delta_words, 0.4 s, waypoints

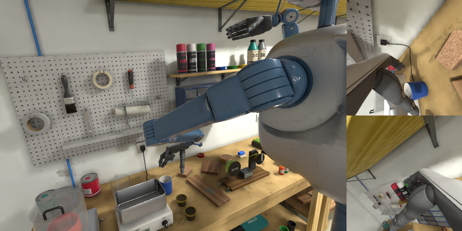R 394 -173 1130, -88 35 -32, -39 -16 91, 136, tips 21 -15 175, 30 148 177, 6 149 178, -18 150 173, -40 147 146. L -58 644 1031, -34 78 -53, 82 -2 -57, 136, tips 21 16 175, 34 -148 177, 9 -149 178, -14 -57 94, -30 -56 85. Camera 1677, -2 27 96, 100 7 0

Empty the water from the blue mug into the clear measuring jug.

R right 0 tipaway 0 L left 6 up 2 away 2 cw 1 tipleft 2t500500500i500499500r499500500l500500501
